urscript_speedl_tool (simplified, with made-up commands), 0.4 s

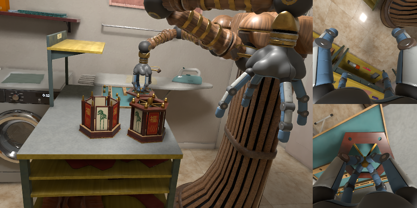R -57 444 1541, 0 100 0, -83 0 -56, 17, tips 0 -18 177, 18 0 176, 0 18 176, -18 1 177. L 297 203 571, 0 100 0, -2 0 100, 195, tips 0 110 179, 110 0 179, 0 -110 179, -110 0 179. Base. Camera 544, 3 33 94, 99 -10 0

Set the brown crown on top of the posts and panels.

right: speedl(in_tool([0.110, 0.159, -0.131, 0.00, 0.00, 0.51]), a=5)
right: rq_move(253)
right: set_thumb([0.000, 0.003, -0.003])
right: set_index([-0.005, 0.000, -0.005])
right: set_middle([0.000, -0.003, -0.005])
right: set_ring([0.003, 0.000, -0.005])
left: speedl(in_tool([0.001, -0.001, 0.001, 0.00, 0.00, 0.00]), a=5)
left: rq_move(0)
left: set_thumb([0.000, 0.000, 0.000])
left: set_index([0.000, 0.000, 0.000])
left: set_middle([0.000, 0.000, 0.000])
left: set_ring([0.000, 0.000, 0.000])
set_base([0.000, 0.000, 0.000])
